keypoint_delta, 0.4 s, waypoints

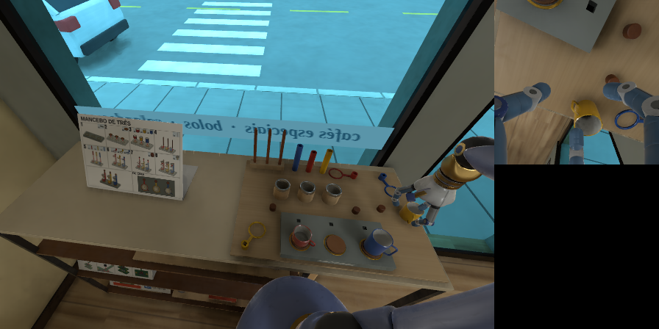R 511 565 352, 0 100 3, 21 -3 98, 67, tips 0 -41 147, 36 21 147, -36 21 147. Base. Camera 698, 0 72 70, 100 0 0

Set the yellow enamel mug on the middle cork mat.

R574538554522497493481503488t500499500i500500500m500500500 B500500500
